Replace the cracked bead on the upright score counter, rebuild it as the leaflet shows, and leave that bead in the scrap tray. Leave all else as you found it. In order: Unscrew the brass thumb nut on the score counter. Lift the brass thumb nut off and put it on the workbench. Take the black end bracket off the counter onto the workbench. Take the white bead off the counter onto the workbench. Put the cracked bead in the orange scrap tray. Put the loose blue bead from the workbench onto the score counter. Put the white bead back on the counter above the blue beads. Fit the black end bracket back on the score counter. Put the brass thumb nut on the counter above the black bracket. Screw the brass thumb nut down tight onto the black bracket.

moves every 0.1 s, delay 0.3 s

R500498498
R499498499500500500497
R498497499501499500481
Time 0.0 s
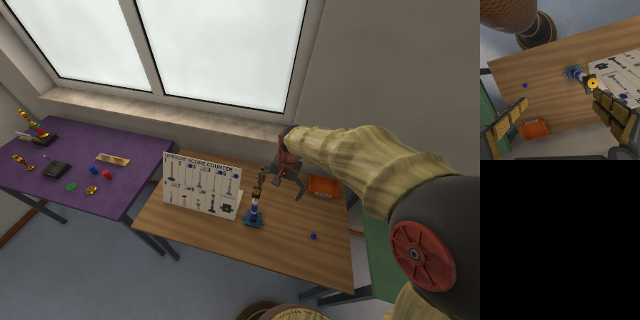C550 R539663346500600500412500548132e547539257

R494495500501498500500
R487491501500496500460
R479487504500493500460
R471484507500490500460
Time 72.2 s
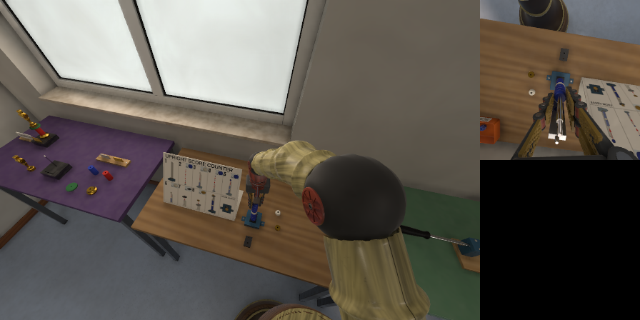C550 R519696351500600500400500507026e536554277

R500499499500500500514
hold
hold
hold
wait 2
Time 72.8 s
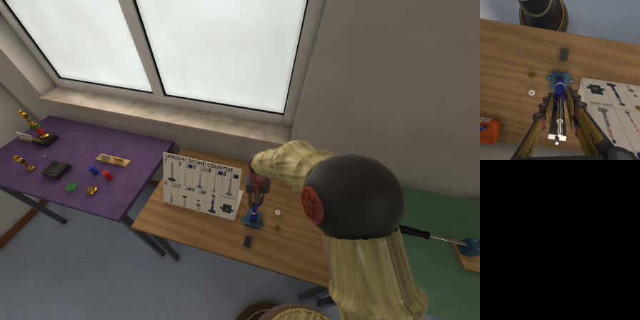C550 R519696351500600500400500507027e536555277

R501497498
R501496498
R501494498
R500487499
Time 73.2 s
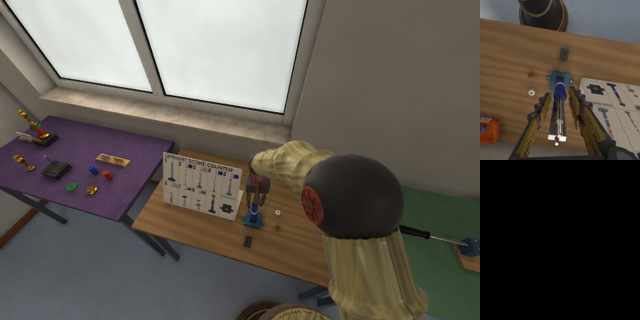C550 R519696351500600500400500507040e536555277

R500478499
R500468499
R501462498
R501457499
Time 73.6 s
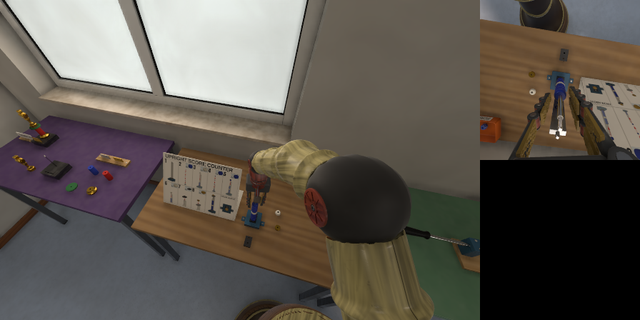C550 R519693351500600500400500507040e537554276

R501455499
R502455500
R506458501
R519468505
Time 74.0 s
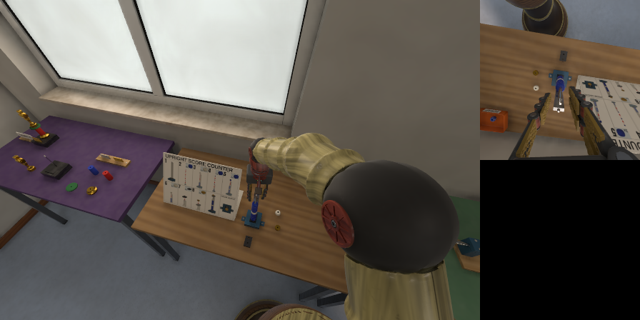C550 R519677351500600500400500507040e538548269

R533481510500501500503
R542499513
R543514513
R537530510
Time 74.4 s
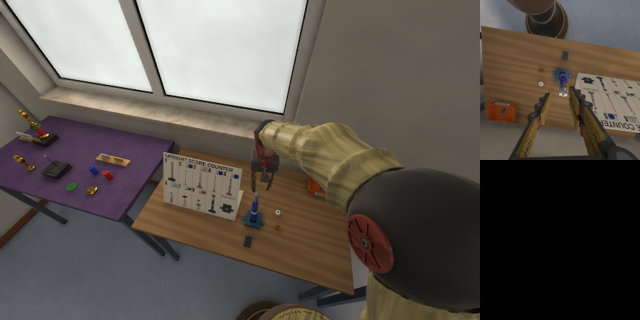C550 R524662353500600500400500507040e541543262

R528540508500499499505
R519548504
R514551502
R511552501
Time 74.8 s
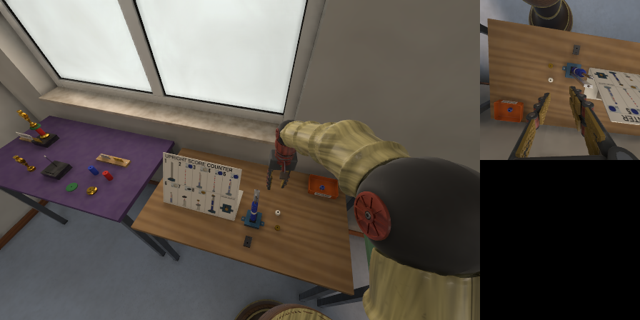C550 R540670358499600500400499508045e546545268

R510552501
R510552501
R510553501501500500503
R510553501
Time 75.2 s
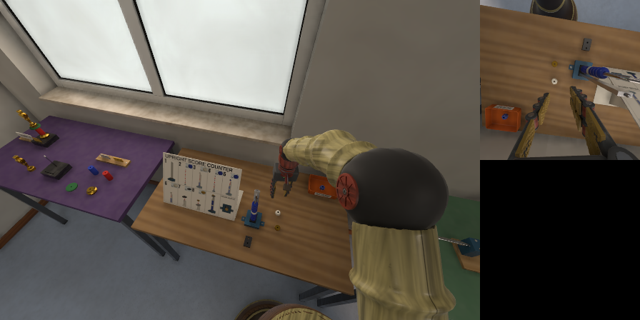C550 R546692360500600499400500508045e548554279

R510552501
R508549500
R506546500
R503537499
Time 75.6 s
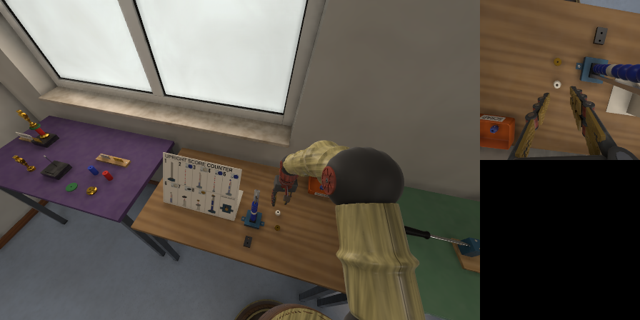C550 R550715361500600499400500508046e550565290

R501527498
R500515499
R500506499
R500501499
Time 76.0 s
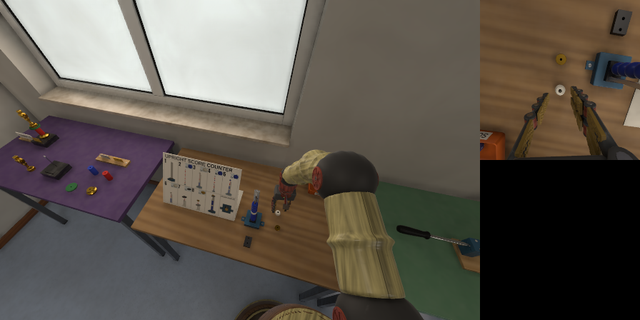C550 R553733362500600499400500508048e552578299

hold
hold
hold
R500500498
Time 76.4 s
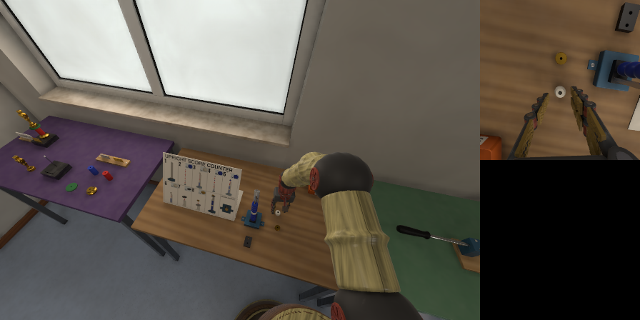C550 R553736362500600500400500508048e552581301

R500503498500500500496
R500507498
R500510498501500500495
R500512498
R500511498
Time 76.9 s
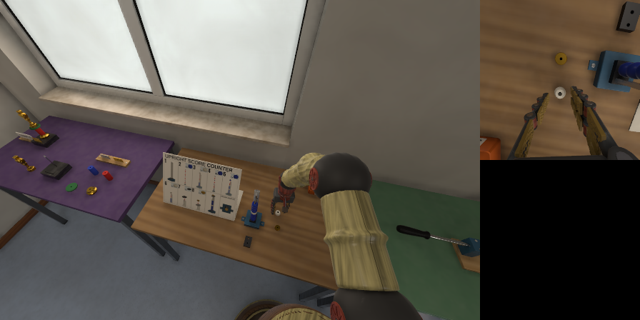C550 R553737362500600500400500508048e552581302

R500507498500500500476
R500503499
hold
hold
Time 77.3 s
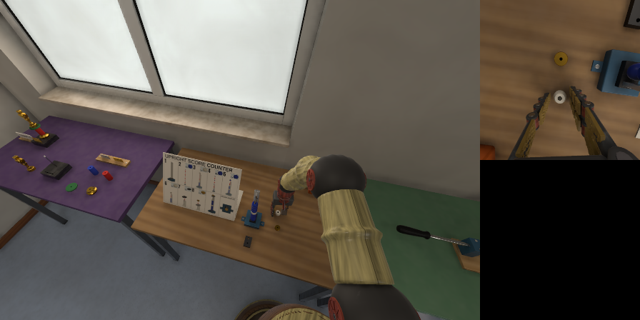C550 R553743361500600500400500508042e552585304

hold
hold
R500497499
R500493499500500500490
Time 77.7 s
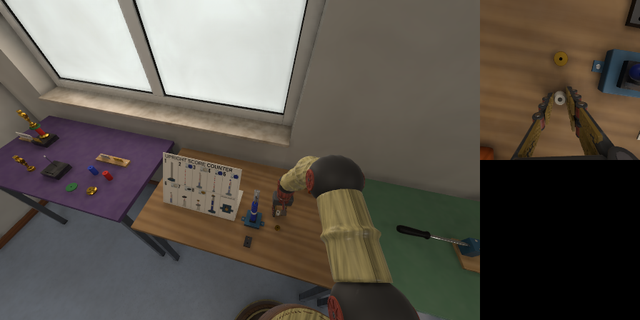C550 R552743361500600500400500508027e551586304

R501485499
R500476499
R499466496
R497457493
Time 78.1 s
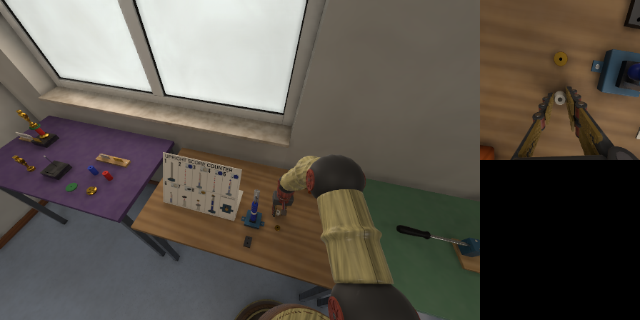C550 R552742361500600500400500508027e551585304

R494450491
R491448488
R490448486
R490448485
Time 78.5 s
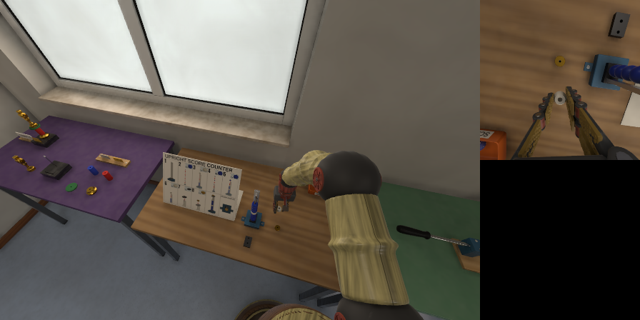C550 R552727360500600501400500508026e551576298

R490447485
R490447485
R490447485
R490448485
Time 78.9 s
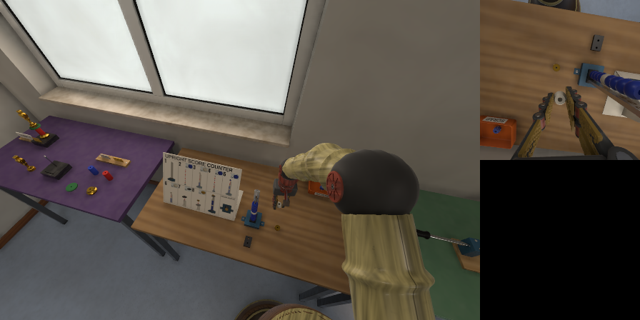C550 R547706355500600501400500508026e549561285

R488448487
R484449489
R477453492
R470457496
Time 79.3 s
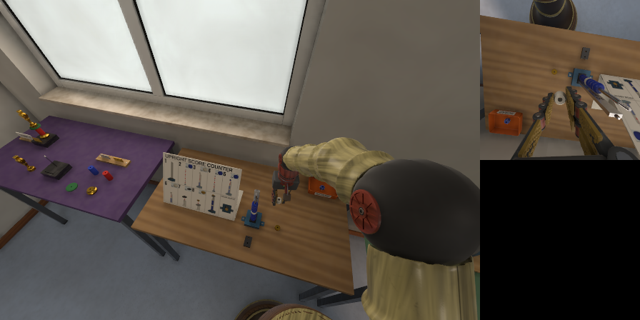C550 R543685349500600501400500508026e547549270

R464465502
R461475506
R465490508
R472504506
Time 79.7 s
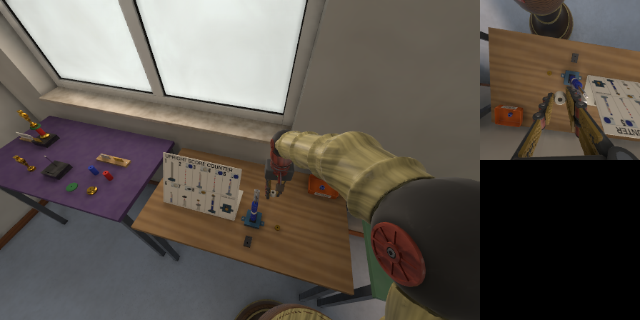C550 R532666347501600501400500508026e545542259

R484512503
R494513500
R500508498
R501503498
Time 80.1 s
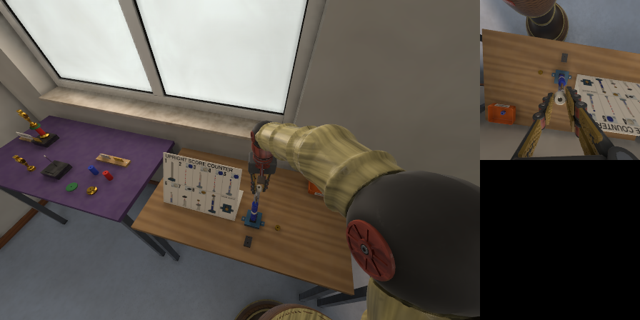C550 R519664350501600499400501508026e541542261

hold
R500499499
hold
hold
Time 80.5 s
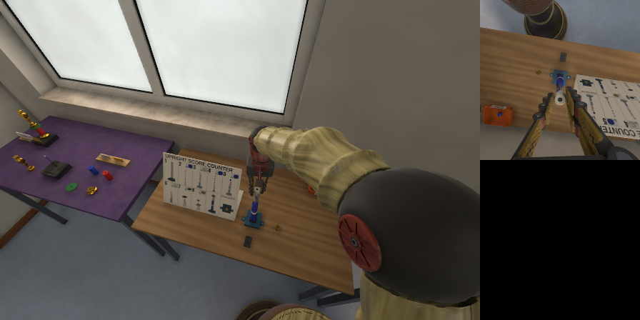C550 R519667351500600500400500508026e539544263

R500500498
R501503498
R501507498
R501510498
R500513498
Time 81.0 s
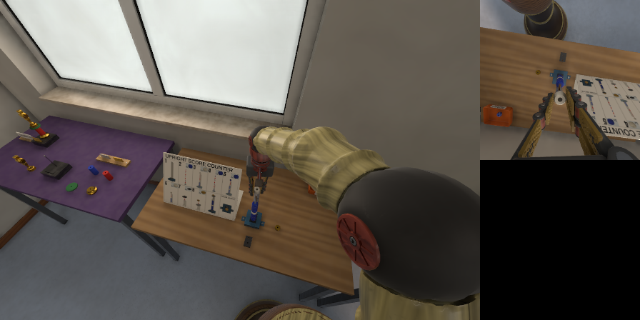C550 R518668351500600500400500508026e539544263

R500515498
R501518498
R501522498
R501528498
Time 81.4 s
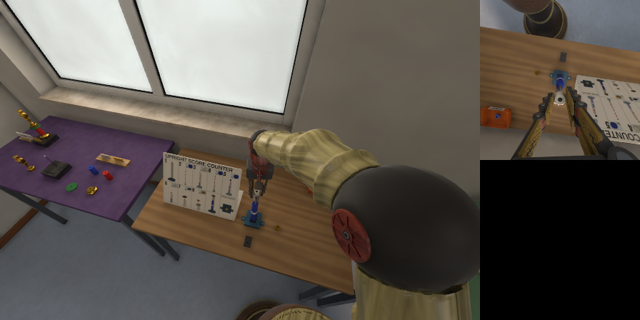C550 R519672351500600500400500508026e539545265

R500531498
R500526498
R500517498
R501508498
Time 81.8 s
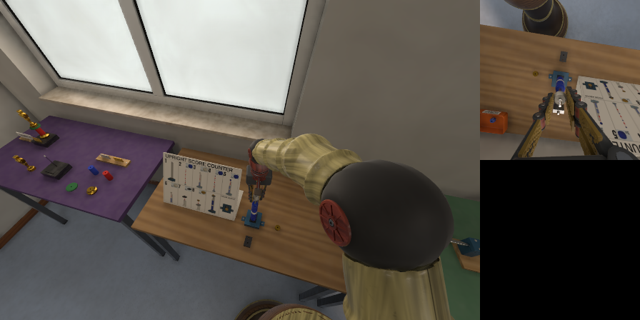C550 R519683351500600500400500508026e538549270

R501503498
hold
hold
hold
